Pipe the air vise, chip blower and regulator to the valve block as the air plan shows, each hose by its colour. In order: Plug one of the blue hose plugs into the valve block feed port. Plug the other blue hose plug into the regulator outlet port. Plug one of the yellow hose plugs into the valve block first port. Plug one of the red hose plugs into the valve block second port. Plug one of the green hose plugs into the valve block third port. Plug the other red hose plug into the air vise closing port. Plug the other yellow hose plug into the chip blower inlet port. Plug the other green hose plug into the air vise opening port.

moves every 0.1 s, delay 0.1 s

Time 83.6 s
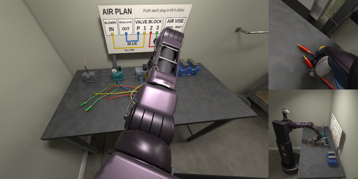C548 R542633365510599511505511401021t513522604i520557605m505555605r492534556l482533550e534538340 E429548

Rt500504500i500496500m500495500
Rt500504500i500496500m500495500
Rt500504500m500495500
Rt500499500i500501500m500495500
Rt500499500m500495500
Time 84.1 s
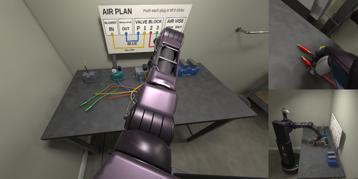C548 R542633365510599511505511401013t513525605i520554605m505547606r492534556l482533550e534538340 E429548

Rm500495500
Rt500502499i500499500m500499499
R499500499t501509498i499496499m500498498r500500499
Rt501516495i499493498m499495496r500500497l500500498
Rt501510497i499496499m500497498l501500498
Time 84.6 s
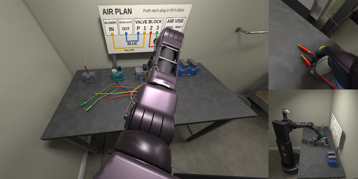C548 R542633365510599511505511401007t513529604i520553605m505544604r492534555l482533549e534538340 E429548

Rt501510497i499496499m500496498
Rt501510497i499495499r500500498l501500498
Rm499495498r500500498
R500501499t501511497r500500498l500500498
Rt501511496i500494498r500500498l500500498
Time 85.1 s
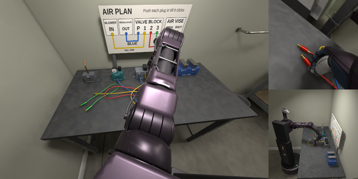C548 R542633365510599511505511401006t513530604i519552605m505545604r492534551l483533546e534538340 E429548

Rt501513495m500494497r499500498
Rt502515495i499493498m500493497r499500498l500500498
R499501500t502516494i499493498m500492496r500501498l500501498
Rr500501498
Ri499492498
Rr500501499l500501499
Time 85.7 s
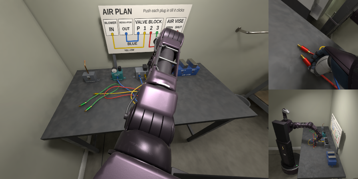C548 R542633365510599511505511401005t513530604i520552605m507544604r492534548l482534543e534538340 E429548

hold
hold
hold
R499500499t501516494i499492497r499501499
hold
hold
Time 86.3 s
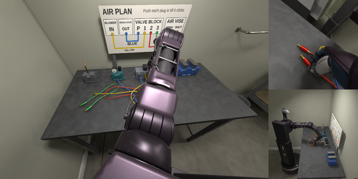C548 R542633365510599511505511401005t513530604i520551605m507544605r491536547l482535543e534538340 E429548

hold
hold
Rt501513495i499494498m498493497
Rt500507498i499497499m498496499r500500501l500500501
Rr500499502l500499502
R499500499l500500502
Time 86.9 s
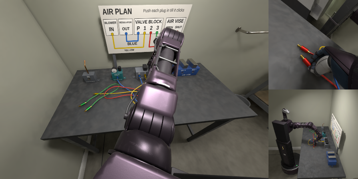C548 R542633365510599511505511401006t513530604i519551605m505544605r491535548l482535543e534538340 E429548

Rt500502499i500501500m500502499l501499503
Rt500493500i501507500m500512500r500499505
Rt500487500i501511500m500518500r500500504l501498503
Rt500486501r500499503l501498503
Rt500491500r500500502
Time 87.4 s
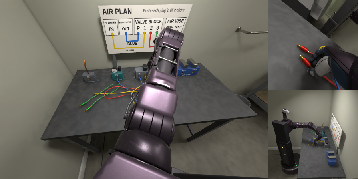C548 R542633365510599511505511401028t513519604i520561605m505559605r491534553l482532548e534538340 E429548

hold
Rt500499500m500502500r500500502l500500501
R499497499
R499491500m501502500l500501501
R497484500m500501500r500500501
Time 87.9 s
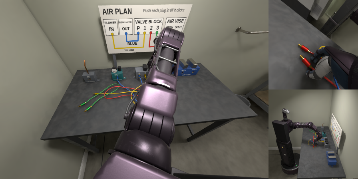C548 R542632365510599511505511401035t513516604i520562605m505563605r491534555l482532549e534537340 E429548

R491479499m500499500
R485478498m500499500
R484481498
R487487498
R492493499
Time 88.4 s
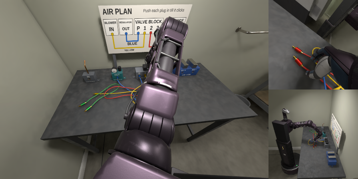C548 R536622365510599511505511401034t513516604i520562605m505563605r492534555l482533550e533530338 E429548

hold
hold
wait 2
R506505499500497500500
R513511500500493500500
R517515500500491500500
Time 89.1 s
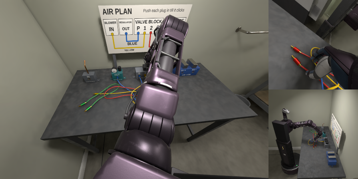C548 R537623365510599511507511401034t513516604i520562605m505563605r492534555l482533550e533531338 E429548

R517516500500490500500
R513514500500492500500
R507513499
R502511499
R500510499500499499500
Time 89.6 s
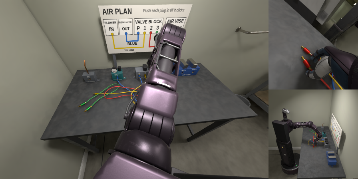C548 R544632365508599512519510402034t513516604i520562605m505563605r492534555l482533550e533536340 E429548

R500505499
hold
hold
R499500499t500505500i500496500m500496500
hold
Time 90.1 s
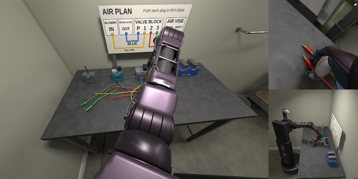C548 R544633365508599512520510403034t513516604i520562605m505563605r492534555l482533550e533537340 E429548

Rt500505500m500496500
Rt500504500i499496500m500496500
Rt500504500i500496500m500496500
Rt500504500m500496500
Rt500504500i500496500m500496500
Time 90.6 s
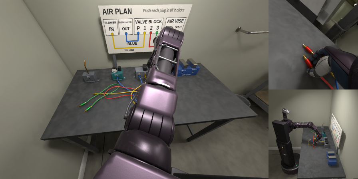C548 R544633365508599512520510403021t513523605i520556605m505556605r492534555l482533550e533537340 E429548

Rt500504500i500496500m500496500
Rt500504500i500496500m500496500
Rt500499500i500501500m500495500
Rt500499500m500495500
Rm500495500
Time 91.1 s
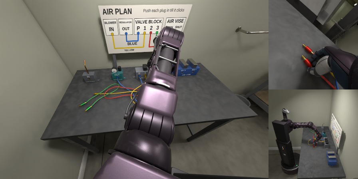C548 R544633365508599512520510403014t513525605i520554605m505550605r492534555l482533550e533537340 E429548

Rm500495500
Rm500495500
Rt500504499i500499500m500499500
Rt501512497i499495499m500497498r500500499l500500499
Rt500506500i500495500m500498500r501500500l500500501
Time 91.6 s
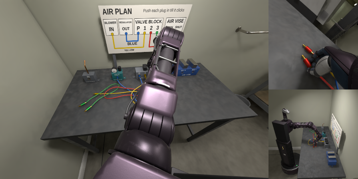C548 R544633365508599512520510403009t513527604i520554605m505544605r492534555l482533550e533537340 E429548

Rt500499500i500498500m500500501
Rt500506498i500497499m499496498l501500500
Rt501515495i499493498m499492496r499500498l500500498
Rt502520493i498491497m499490495l501500498
Rr499500497l501500498
